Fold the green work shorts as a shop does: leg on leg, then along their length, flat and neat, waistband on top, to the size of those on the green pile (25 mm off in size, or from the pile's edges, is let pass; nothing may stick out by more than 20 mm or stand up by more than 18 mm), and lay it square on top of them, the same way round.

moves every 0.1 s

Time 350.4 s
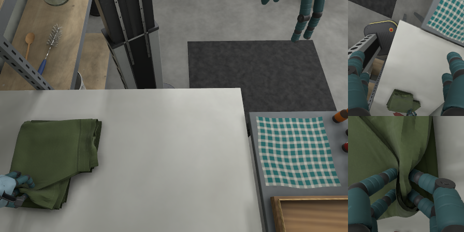C566 R380682272505599514469515406007t518482630i519505630m481507630r481481631e386572315 L570596361491600497536500407112t518566631i519433631m481434631r481566631e597538436

R499497501
R498496501
R497495501
R497495501
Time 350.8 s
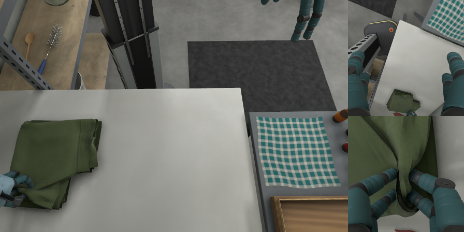C566 R379681272505599514469515406006t518482630i519505629m481507630r481482631e385570316 L569596360491600497536500407112t518566631i519433631m481434631r481566631e597538436

R497496501499500500500i500485492
R497497501498500501500
R496498501497500501500
R495498501497500501500
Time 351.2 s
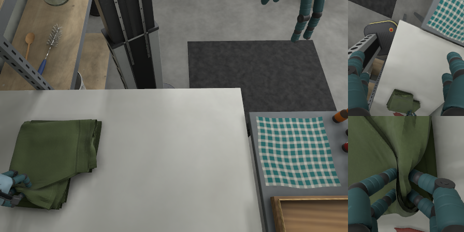C566 R378680272504599512468513406006t518482630i519505629m481507630r481482631e383569316 L569596361491600497536500407112t518566631i519433631m481434631r481566631e597538436

R495499501497500501500
R494499501497500501500
R493499501497500501500
R493499501497500501500
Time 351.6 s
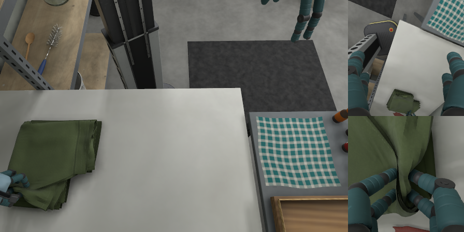C566 R377680272503600509468509406006t518482630i519505629m481507630r481482631e381567317 L569596361491600497536500407112t518566631i519433631m481434631r481566631e597538436

R494499501497500501500
R495499501
hold
hold
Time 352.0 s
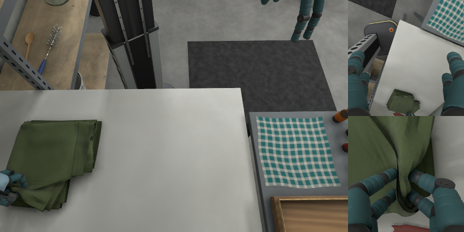C566 R375679272502600507468507405006t518483630i519505629m481507630r481482631e380566317 L569596361491600497536500407112t518566631i519433631m481434631r481566631e597538436

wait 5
R499501501
R499503501
R500504501
R500505501
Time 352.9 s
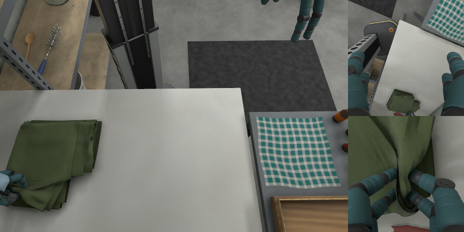C566 R375680272502600507468507405006t518483630i519505629m481507630r481482631e381567317 L569596361491600497536500407112t518566631i519433631m481434631r481566631e597538436

R500505501
R500505502
hold
hold
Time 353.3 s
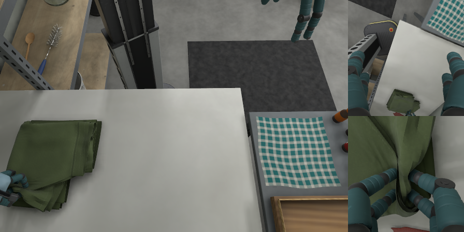C566 R375681272502600507468507405005t518483629i519505629m481507630r481482631e382568317 L570596361491600497536500407112t518566631i519433631m481434631r481566631e597538436

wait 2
R499502501499500500500t500507498i500490495m500488494r500514495
R498502500t500494501i500510501m500507500r500499499
R498502499t500480502i500530503m500527502r500482501
R498502498499500501500t500477501i500534501m500531500r500478500
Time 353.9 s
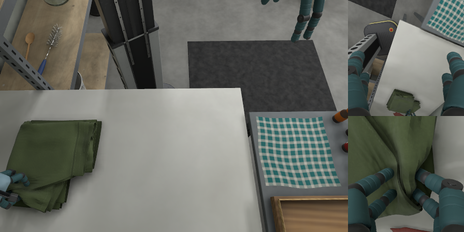C566 R375682271502600506468507405034t518471631i519522632m481522632r481474631e382569317 L569596361491600497536500407112t518566631i519433631m481434631r481566631e597538436

R499501497t501479500i500530499m500530499r500477500
R499500498498500501500t501486499i500515499m500515499r500481499
R500500498t501490500i500505500m500505500r500486499
R500499498t500495500
